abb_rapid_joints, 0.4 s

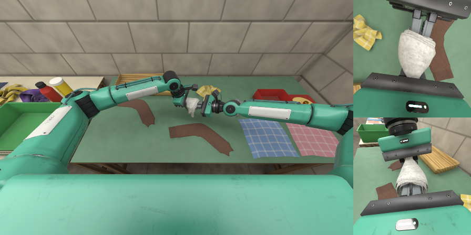R joints 75 54 -104 113 105 -1 130, 573 -85 162, 41 84 -35, 91 -33 25, 4. L joints 70 20 -81 94 74 -68 139, 587 -64 137, 9 -42 -90, -91 32 -25, 15. Torso joints 680. Base. Head 0 54. Camera 129 -1 661, 58 0 -81, 0 -100 0
T_ROB_R: MoveAbsJ [74.9,53.6,-103.7,112.7,104.7,-0.9,130.1], vmax, fine, tool0;
T_ROB_R: g_MoveTo 4.0;
T_ROB_L: MoveAbsJ [70.0,20.4,-80.7,94.2,74.1,-67.6,139.0], vmax, fine, tool0;
T_ROB_L: g_MoveTo 15.0;
Set_torso [680.3];
Set_base [0.0,0.0,0.0];
Set_head [0.1,54.3];

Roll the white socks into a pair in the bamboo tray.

T_ROB_R: MoveAbsJ [77.1,52.7,-106.4,112.4,104.9,0.4,130.5], vmax, fine, tool0;
T_ROB_R: g_MoveTo 19.0;
T_ROB_L: MoveAbsJ [69.9,20.4,-80.7,94.3,74.3,-67.5,138.6], vmax, fine, tool0;
T_ROB_L: g_MoveTo 7.4;
Set_base [0.0,0.2,0.0];
